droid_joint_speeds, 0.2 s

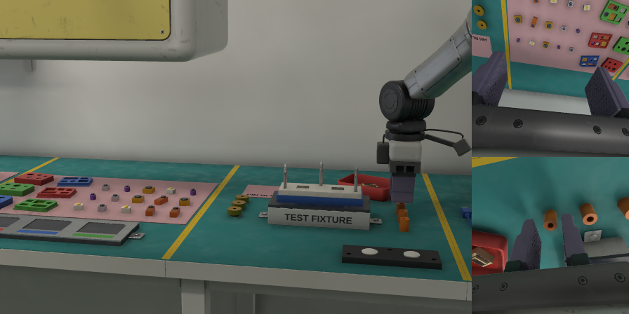R joints 76 52 -113 83 84 -55 -55, 515 -390 41, 0 -1 -100, -100 0 0, 28. L joints 82 34 -82 116 85 -96 80, 448 107 295, 0 0 -100, 0 100 0, 94. Torso joints 401. Base. Camera -658 -294 369, 96 18 -22, 18 -98 0

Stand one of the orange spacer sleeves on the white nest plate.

[-0.02, -0.01, 0.00, -0.02, 0.00, 0.02, -0.01, 0.71, 0.00, 0.00, 0.00, 0.00, 0.00, 0.00, 0.00, 0.00, 0.000, 0.000, 0.000, 0.00]
